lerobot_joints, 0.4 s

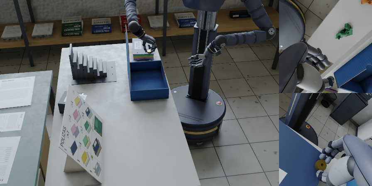R joints 4 60 -32 107 90 -79 -98, 294 -280 869, 0 -1 -100, -52 85 -1, 23, tips 15 25 124, 24 64 125, 6 62 126, -10 40 66, -22 39 60. L joints 8 42 -47 118 49 -52 157, 389 42 915, 33 -92 -21, 7 -20 98, 24, tips 15 -28 124, 21 -66 125, 4 -66 125, -12 -67 122, -28 -69 109. Torso joints 822. Base. Camera 2092 494 2046, -71 -34 -62, -42 91 -2
{"right_j1.pos": 3.9, "right_j2.pos": 59.8, "right_j3.pos": -32.1, "right_j4.pos": 107.5, "right_j5.pos": 89.5, "right_j6.pos": -79.1, "right_j7.pos": -97.7, "right_grip.pos": 23, "right_thumb_x.pos": 14.8, "right_thumb_y.pos": 25.3, "right_thumb_z.pos": 124.4, "right_index_x.pos": 24.0, "right_index_y.pos": 63.9, "right_index_z.pos": 125.3, "right_middle_x.pos": 6.2, "right_middle_y.pos": 61.9, "right_middle_z.pos": 125.8, "right_ring_x.pos": -10.0, "right_ring_y.pos": 40.5, "right_ring_z.pos": 65.8, "right_little_x.pos": -21.5, "right_little_y.pos": 39.0, "right_little_z.pos": 59.5, "left_j1.pos": 8.3, "left_j2.pos": 41.9, "left_j3.pos": -46.7, "left_j4.pos": 118.3, "left_j5.pos": 48.5, "left_j6.pos": -52.1, "left_j7.pos": 157.1, "left_grip.pos": 25, "left_thumb_x.pos": 15.3, "left_thumb_y.pos": -27.6, "left_thumb_z.pos": 123.9, "left_index_x.pos": 20.8, "left_index_y.pos": -66.4, "left_index_z.pos": 125.1, "left_middle_x.pos": 3.9, "left_middle_y.pos": -66.4, "left_middle_z.pos": 125.3, "left_ring_x.pos": -12.3, "left_ring_y.pos": -66.6, "left_ring_z.pos": 121.8, "left_little_x.pos": -27.9, "left_little_y.pos": -69.2, "left_little_z.pos": 108.7, "t1.pos": 822.0, "forward.pos": 0.0, "left.pos": 0.0, "turn_left.pos": 0.0}

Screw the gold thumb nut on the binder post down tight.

{"right_j1.pos": -0.2, "right_j2.pos": 61.6, "right_j3.pos": -29.4, "right_j4.pos": 108.8, "right_j5.pos": 90.4, "right_j6.pos": -73.1, "right_j7.pos": -92.2, "right_grip.pos": 6, "right_thumb_x.pos": 15.3, "right_thumb_y.pos": 29.8, "right_thumb_z.pos": 123.9, "right_index_x.pos": 24.0, "right_index_y.pos": 59.9, "right_index_z.pos": 125.4, "right_middle_x.pos": 6.2, "right_middle_y.pos": 56.8, "right_middle_z.pos": 124.8, "right_ring_x.pos": -10.0, "right_ring_y.pos": 40.5, "right_ring_z.pos": 65.9, "right_little_x.pos": -21.4, "right_little_y.pos": 39.1, "right_little_z.pos": 59.5, "left_j1.pos": 8.2, "left_j2.pos": 41.9, "left_j3.pos": -46.7, "left_j4.pos": 118.4, "left_j5.pos": 48.4, "left_j6.pos": -52.2, "left_j7.pos": 157.2, "left_grip.pos": 25, "left_thumb_x.pos": 15.4, "left_thumb_y.pos": -27.4, "left_thumb_z.pos": 124.0, "left_index_x.pos": 20.7, "left_index_y.pos": -66.5, "left_index_z.pos": 125.1, "left_middle_x.pos": 3.9, "left_middle_y.pos": -66.4, "left_middle_z.pos": 125.3, "left_ring_x.pos": -12.2, "left_ring_y.pos": -66.6, "left_ring_z.pos": 121.8, "left_little_x.pos": -28.0, "left_little_y.pos": -69.2, "left_little_z.pos": 108.7, "t1.pos": 822.0, "forward.pos": 0.0, "left.pos": -0.1, "turn_left.pos": 0.0}
